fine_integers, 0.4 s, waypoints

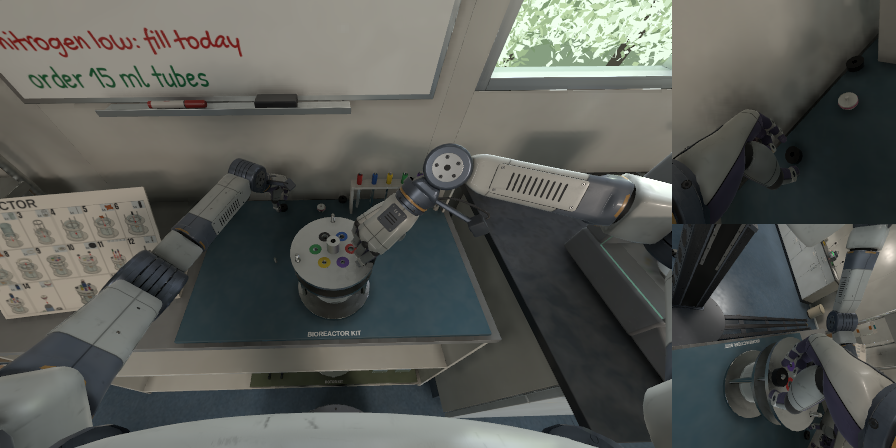R 418 -71 990, 20 18 -96, -65 76 1, 26, tips 15 18 124, 15 75 126, 6 43 74, -10 41 66, -21 39 60. L 728 179 828, 0 0 -100, -97 25 0, 26, tips 15 -18 125, 15 -75 125, 6 -43 74, -10 -40 66, -22 -39 60. Base. Head 0 50. Camera 127 0 1435, 64 0 -77, 0 -100 0
41821,-7136,99034,-10003,27107,1463,2592,1503,1831,12441,1503,7527,12557,629,4318,7432,-950,4064,6622,-2101,3890,5955,72834,17885,82828,-19263,24814,-25,2620,1502,-1814,12482,1526,-7519,12536,630,-4349,7441,-983,-3999,6615,-2154,-3874,5992,0,0,0,-6,8736

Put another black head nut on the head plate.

41839,-7140,99028,-10003,27108,1465,2568,1495,1858,12439,1496,7508,12558,627,4346,7376,-954,4069,6591,-2153,3905,5869,72850,17870,80991,-19264,24798,-33,2622,1519,-1813,12487,1523,-7537,12538,627,-4373,7481,-987,-4003,6686,-2137,-3878,6000,5,6,0,-13,8734
